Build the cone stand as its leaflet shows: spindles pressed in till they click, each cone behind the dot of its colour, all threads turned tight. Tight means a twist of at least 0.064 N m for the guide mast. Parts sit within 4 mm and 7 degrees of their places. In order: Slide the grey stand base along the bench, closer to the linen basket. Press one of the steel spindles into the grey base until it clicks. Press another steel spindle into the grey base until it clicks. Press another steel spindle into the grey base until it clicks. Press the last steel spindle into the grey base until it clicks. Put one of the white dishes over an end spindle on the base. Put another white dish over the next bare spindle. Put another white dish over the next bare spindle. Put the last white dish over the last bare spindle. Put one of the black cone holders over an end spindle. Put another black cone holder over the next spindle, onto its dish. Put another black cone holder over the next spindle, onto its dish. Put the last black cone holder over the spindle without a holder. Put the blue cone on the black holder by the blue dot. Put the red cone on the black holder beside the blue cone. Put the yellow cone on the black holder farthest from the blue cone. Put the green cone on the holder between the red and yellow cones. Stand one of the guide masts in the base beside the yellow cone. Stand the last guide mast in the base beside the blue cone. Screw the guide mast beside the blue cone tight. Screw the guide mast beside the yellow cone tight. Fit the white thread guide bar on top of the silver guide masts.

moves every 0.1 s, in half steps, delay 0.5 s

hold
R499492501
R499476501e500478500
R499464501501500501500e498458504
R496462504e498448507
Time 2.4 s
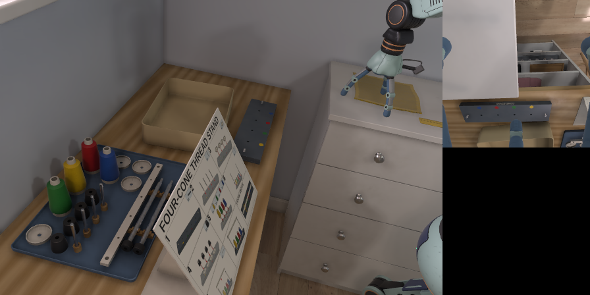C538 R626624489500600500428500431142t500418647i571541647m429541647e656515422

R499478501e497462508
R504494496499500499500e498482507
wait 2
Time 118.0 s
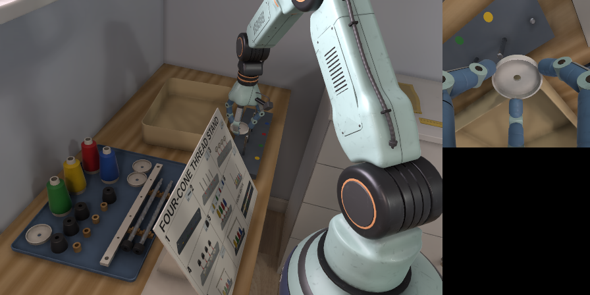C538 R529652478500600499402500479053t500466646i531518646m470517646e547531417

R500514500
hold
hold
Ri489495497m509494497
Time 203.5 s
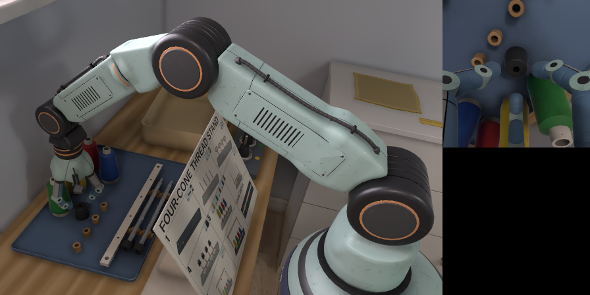C538 R427669408499600502400499505040t500472647i524514647m476514646e494557383

R500512500
hold
hold
Rt500505500i495497500m504498500
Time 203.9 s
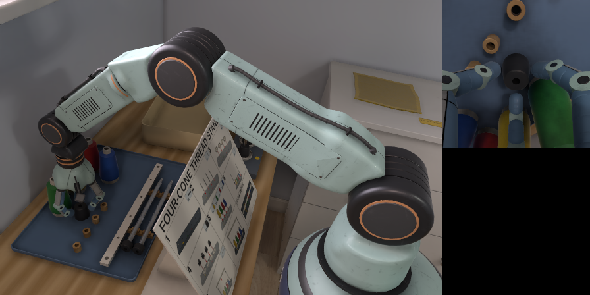C538 R427676408500600502400500505040t500472647i524514647m476514646e493561383

hold
Rt500505500m504498500
Rt500505500i495497500m504498500
Rt500505500i498499500m504498500
Rt500502499i497498499m502499499
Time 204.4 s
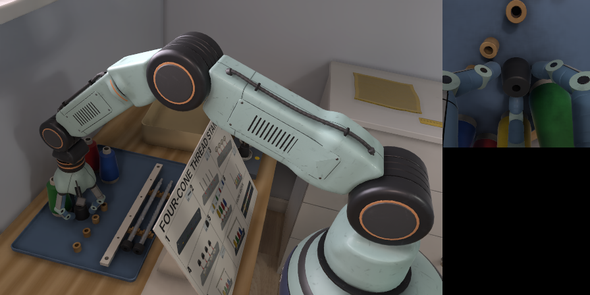C538 R427679408500600502400499505040t500472647i524514647m476514646e492563384

Rt500506497i492495496m507496496
Rt500509495i487492493m512493494
Rt500511495i485492492m514492493
Ri486492493
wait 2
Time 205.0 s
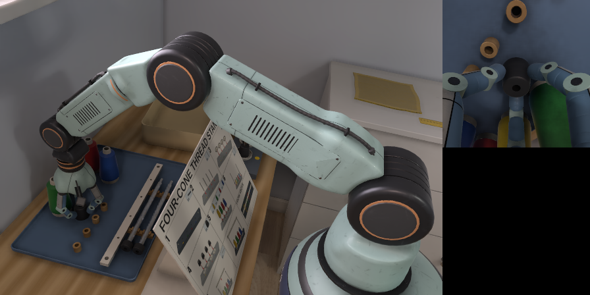C538 R427678408499600502400499505030t500478647i520512647m480512647e492563384

R502478502
R505454507
R519434525500506500500
R534426545500510500500
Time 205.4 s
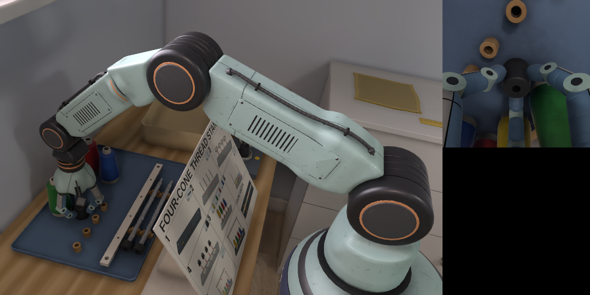C538 R427679408499600502400499505027t500479646i518511646m480511646e492563384

R550428564498514500500
R560442577498518498500
R568456583500520498500
R570464587500520498500
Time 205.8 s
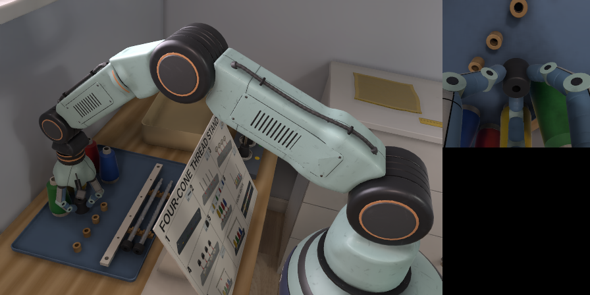C538 R428672409499600502400499505027t500479646i519511646m480511646e493560383

R572472587500520498500
R572478587502522500500
R575482588502522500500
R577484588500522498500
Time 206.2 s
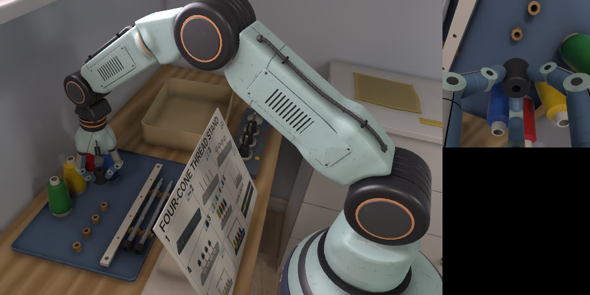C538 R439658424499600501402499518027t500479646i519511646m480511646e502548389

R576486586500522498500
R579486588500522500500
R580486585500522500500
R582486585502522498500
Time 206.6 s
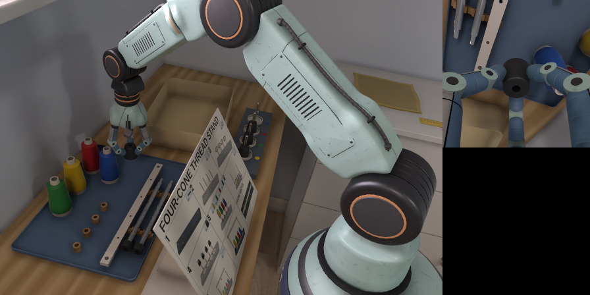C538 R455652443499600501406499533027t500479646i519511646m480511646e511541397

R582488583502522498500
R579488581500522500500
R581486581500522500500
R586486582502522498500
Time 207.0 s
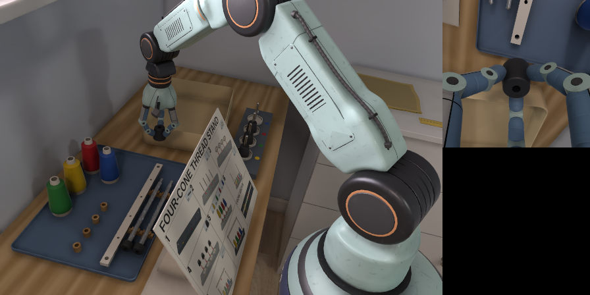C538 R472649462499600501412499548027t500479646i519511646m480511646e520540406

R585488580502520498500
R585486578502520500500
R585486578502520500500
R587486578500520500500
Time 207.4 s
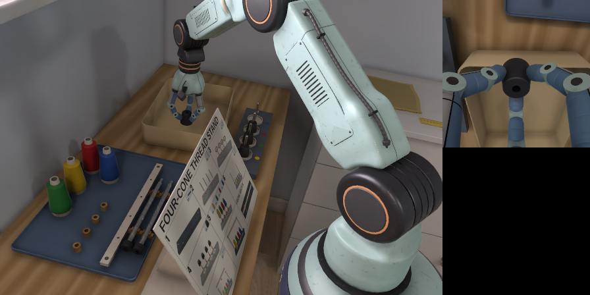C538 R490646481500600501422499562027t500479646i519511646m480511646e529540415

R589488576500518500500
R589486576502518500500
R588486574502518498500
R590486573502518498500
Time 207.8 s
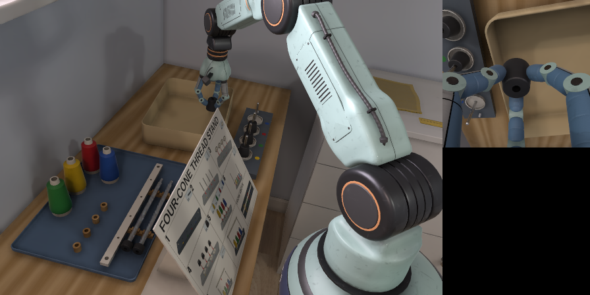C538 R509643498500600501433499574027t500479646i518511646m480511646e538544424

R587492568500516500500
R576500560500512500500
R554514541502508500500
R530526523502504500500
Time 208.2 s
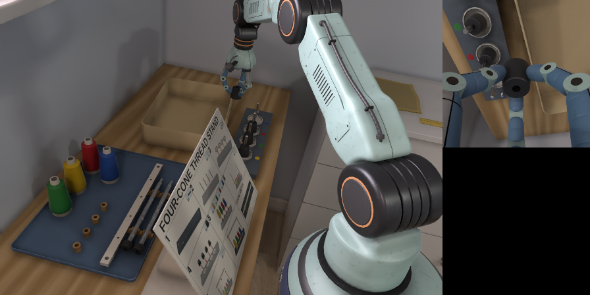C538 R528639515500600501444500583027t500479646i518511646m480511646e548552433

R512518510
hold
hold
hold
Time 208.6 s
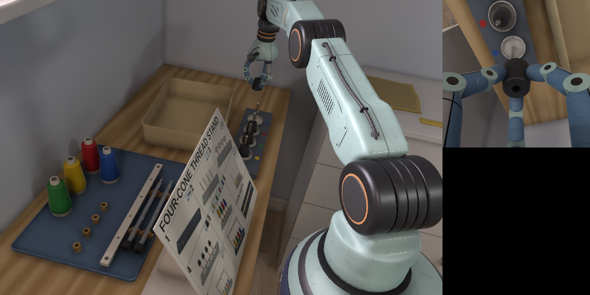C538 R546639529501600500453500588027t500479646i518511646m480511646e558569442

R498522500
R498544500
R500552500
R500548500
R500538500
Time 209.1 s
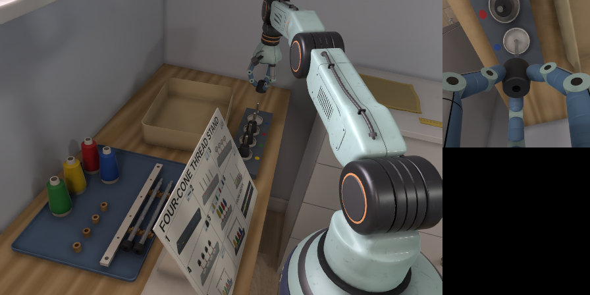C538 R548642531501600501454499589027t500479646i518511646m480511646e561576445

R500526500
R500514500
hold
hold
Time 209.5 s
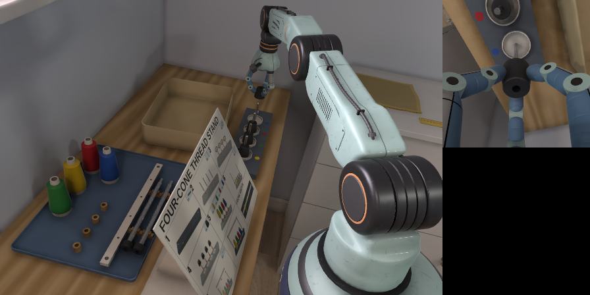C538 R548649531501600501454500589027t500479646i518511646m480511646e561578445

hold
R500518500
R500538502
R498552502
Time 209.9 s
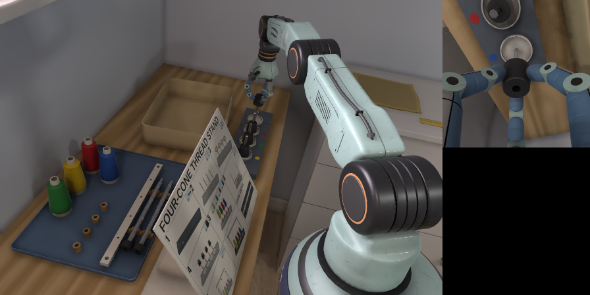C538 R548655531501600501454500589027t500479646i518511646m480511646e560581445

R500556500
R500552500
R500540502
R500530500
